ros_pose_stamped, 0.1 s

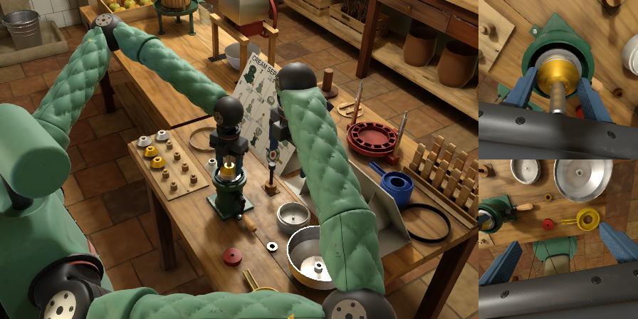R 634 -184 393, 0 0 -100, 0 -100 0, 110. L 632 88 164, 0 0 -100, 40 -92 0, 58. Base. Camera 68 -828 1112, 42 64 -65, 84 -55 0
right_pose: {position: {x: 0.6338, y: -0.1839, z: 0.3931}, orientation: {x: 1.000, y: 0.000, z: -0.001, w: 0.000}}
right_gripper: {position: 0.1100}
left_pose: {position: {x: 0.6324, y: 0.0883, z: 0.1642}, orientation: {x: -0.979, y: -0.204, z: -0.001, w: 0.001}}
left_gripper: {position: 0.0576}
base: {forward: 0.0000, left: 0.0000, turn_left: 0.000}

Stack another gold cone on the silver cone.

right_pose: {position: {x: 0.6339, y: -0.1840, z: 0.3930}, orientation: {x: 1.000, y: 0.000, z: -0.001, w: 0.001}}
left_pose: {position: {x: 0.6324, y: 0.0884, z: 0.1639}, orientation: {x: -0.979, y: -0.204, z: -0.001, w: 0.001}}
left_gripper: {position: 0.0710}
